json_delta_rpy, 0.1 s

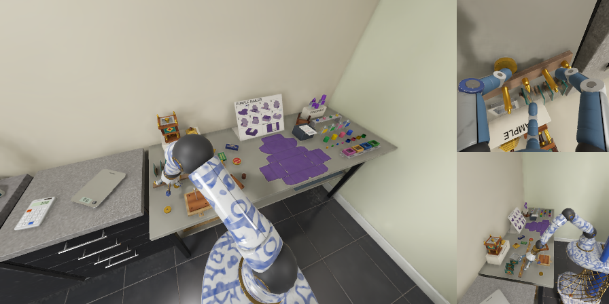R 595 311 47, 49 27 -83, 52 67 52, 82, tips 0 -48 147, 42 25 147, -43 25 147. Base. Camera 19 129 759, 68 -19 -70, -27 -96 0

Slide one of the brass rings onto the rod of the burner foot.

{"arm": {"position": {"x": -3.2, "y": -0.6, "z": -0.4}, "rotation": {"roll": 0.1, "pitch": -0.3, "yaw": -0.3}, "thumb": {"thumb_x": 0.0, "thumb_y": -1.1, "thumb_z": 0.2}}}
